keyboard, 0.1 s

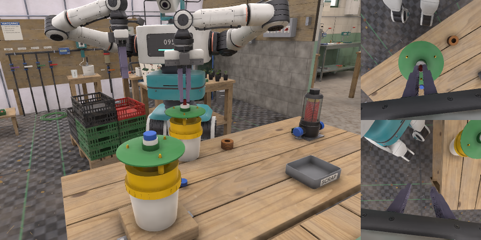R -227 149 982, 0 100 0, 30 0 -95, 54. L 9 221 850, 0 100 1, 100 0 5, 11. Base. Camera 452, -1 34 94, 100 3 0

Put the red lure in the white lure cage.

L> f3 s1 x2
